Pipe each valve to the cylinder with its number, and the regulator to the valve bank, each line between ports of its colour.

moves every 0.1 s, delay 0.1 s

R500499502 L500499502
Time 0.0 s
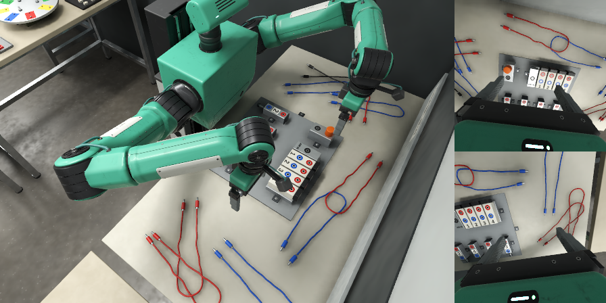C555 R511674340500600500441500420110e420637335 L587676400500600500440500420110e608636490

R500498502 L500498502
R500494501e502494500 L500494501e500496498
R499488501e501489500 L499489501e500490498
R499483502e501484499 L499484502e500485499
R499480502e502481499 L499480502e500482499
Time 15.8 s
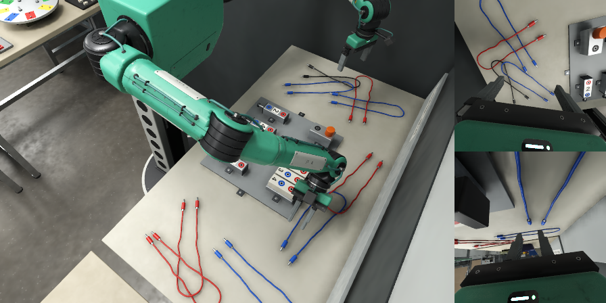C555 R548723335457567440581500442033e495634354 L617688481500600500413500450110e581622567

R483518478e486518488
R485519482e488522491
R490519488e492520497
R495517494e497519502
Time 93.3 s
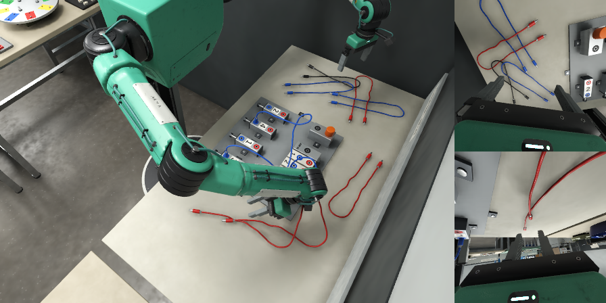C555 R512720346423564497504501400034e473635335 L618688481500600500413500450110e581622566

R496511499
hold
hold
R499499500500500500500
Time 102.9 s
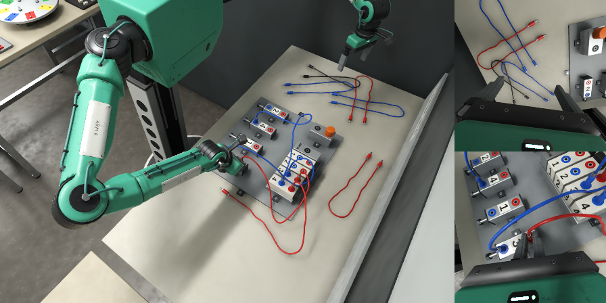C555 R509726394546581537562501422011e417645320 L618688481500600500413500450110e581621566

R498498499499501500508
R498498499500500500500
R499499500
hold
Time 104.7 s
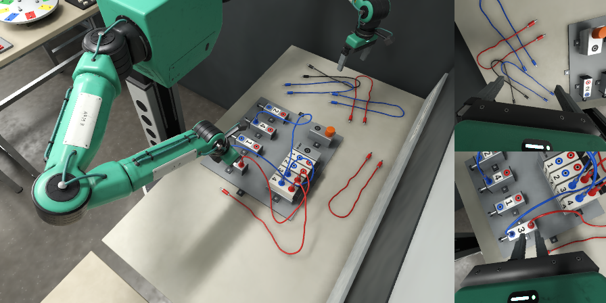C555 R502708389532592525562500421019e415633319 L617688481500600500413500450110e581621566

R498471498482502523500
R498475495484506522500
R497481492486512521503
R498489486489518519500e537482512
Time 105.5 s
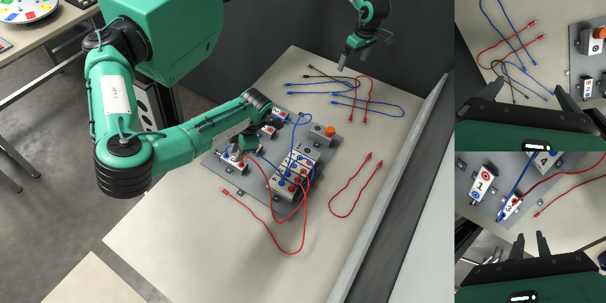C555 R502695380474596494527501404029e449614324 L617688481500600500413500450110e581621566

R501501479497523516503
R501504480499523516500
R500509481501523516500
R500515483502523515500e508515502
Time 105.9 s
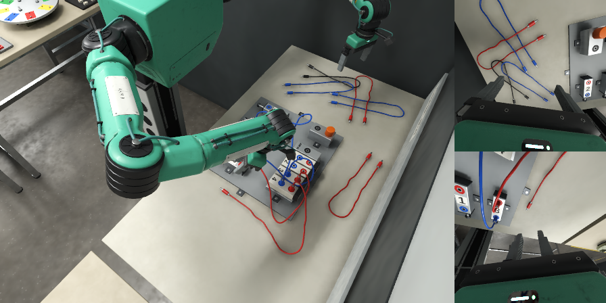C555 R503696371451587504492501400032e453616325 L618688481500600500413500450110e581621566

R500522486503523515500e511521503
R500531489505523515500e511529503
R500539491506523514503e510534504
R500542492507523513500
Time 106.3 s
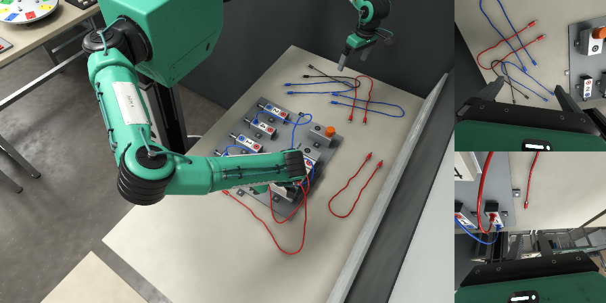C555 R504707365438573529458501409032e456624326 L617688481500600500413500450110e581621566

R501539494507520512500
R501532495506516509500
R501521497504511505500
R499510498502506502500
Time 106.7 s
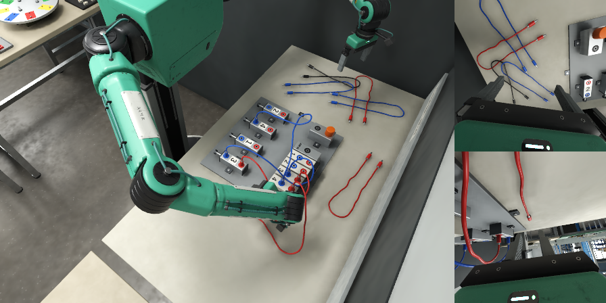C555 R504722362438559553435500424035e459640328 L617688480500600500413500450110e581621566

R498503500
hold
hold
R493503505500499500497
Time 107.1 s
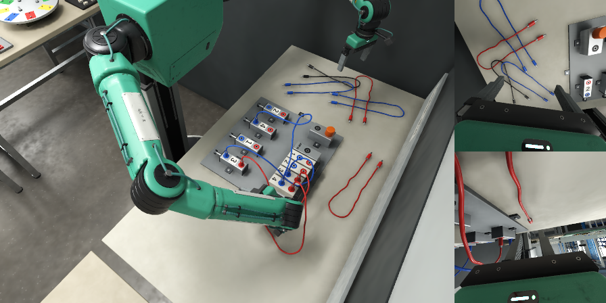C555 R504724362440557555433500426035e458643328 L617688481500600500413500450110e581621566

R486508512500498500495
R479513517500498500500
R477515518500497500500
R480517516
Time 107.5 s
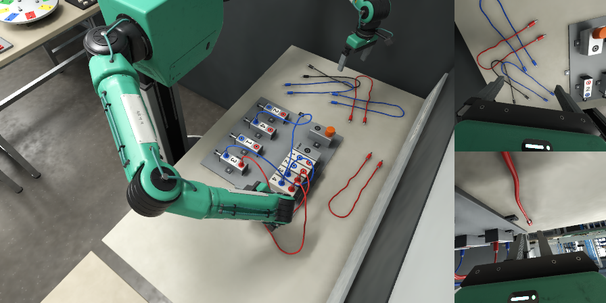C555 R498728368438557554435500424030e456644328 L617688481500600500413500450110e581621566

R486517511500498500500e500508502
R492517506e505507504
R497513502
R499508500
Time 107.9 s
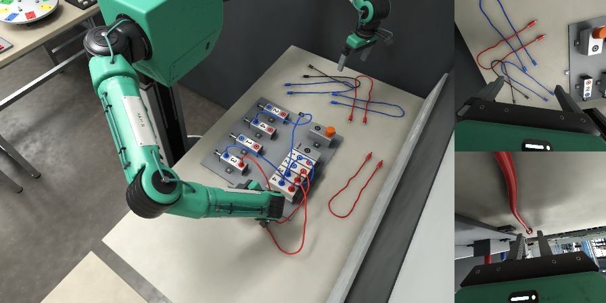C555 R493735372436557552437500423030e455648328 L617688481500600500413500450110e581621566

hold
hold
R499501500500500499470
hold
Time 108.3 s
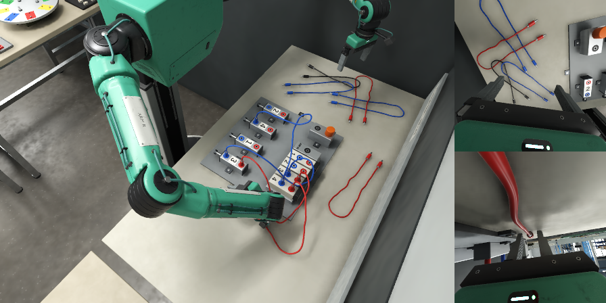C555 R493737372436557552436500423030e456649329 L617688481500600500413500450110e581620566

hold
hold
hold
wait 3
R499489502
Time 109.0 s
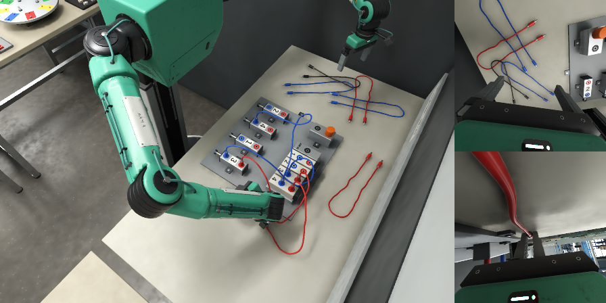C555 R493737372436557552437500423011e455649329 L617688481500600500413500450110e581620566

R500477503499501498500
R503463506496502495500
R505455511493504492500
R508451515491505489500e484462489
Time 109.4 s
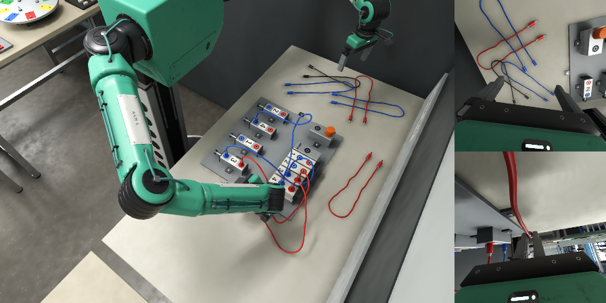C555 R494728373439561551436500424011e452643326 L618688481500600500413500450110e581620566

R509450516490505488500e487462492
R511449517489505488500e488462494
R512450519488506487500e493464498
R516457525486506486500e502465502
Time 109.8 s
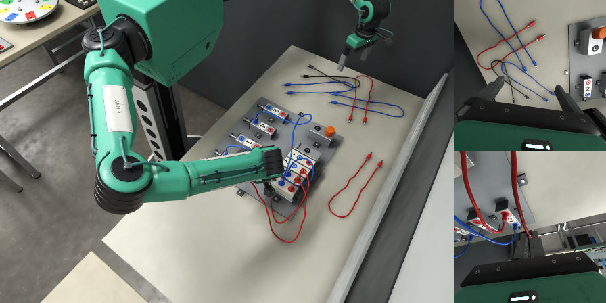C555 R500704381457580543429500429011e445627322 L617688481500600500413500450110e581620566

R520466531484507484500
R526479539482508484500
R529492543481508484500
R530499545481508484500
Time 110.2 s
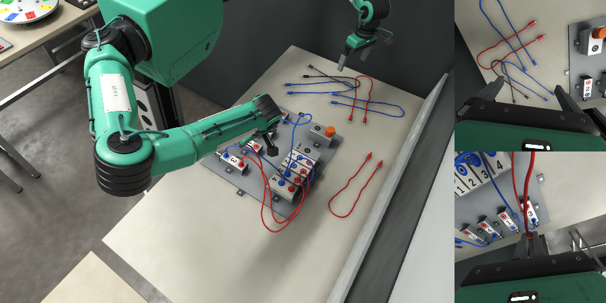C555 R510692395481595523422499437011e450612325 L617688481500600500413500450110e581621566

R530501544481508485500e561474538
R530501545480508485500e567474550
R529502544479508485500e567478560
R527508542479508486500e565486569
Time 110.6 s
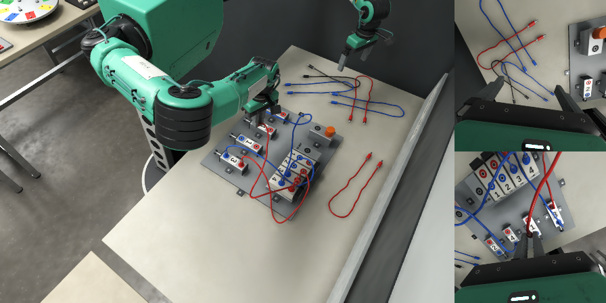C555 R522693411501600498416500445011e476601341 L618688480500600500413500450110e581620566

R526515539478508487500e562496577
R523525533479508488500e555509579
R519535528480507489500e546531570
R513539519484505491500e532554544
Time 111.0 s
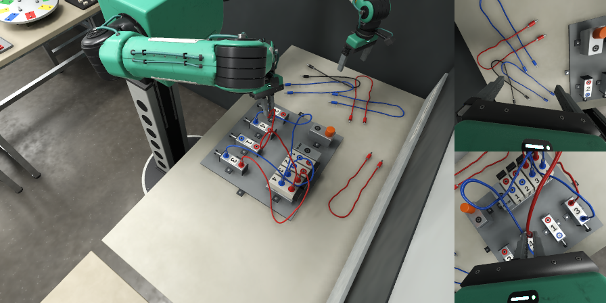C555 R536701429519590461410500456011e503598372 L618688481500600500413500450110e581620566

R507538512489503494500e518567519
R502533505494502497500e508560505 Le501500498
R499524501e501543497 Le501499498
R498513499e499523497
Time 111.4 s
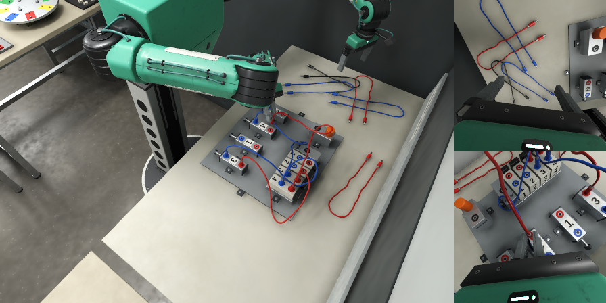C555 R539716434523582448408500460011e512622385 L618688480500600500413500450110e581621566

R498504499e499509498
hold
R498500500
hold
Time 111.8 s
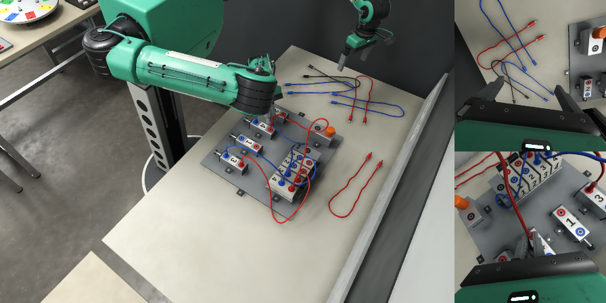C555 R539719434523582448408500460011e512628384 L617688481500600500413500450110e581620566

hold
R498499499
hold
R498499499
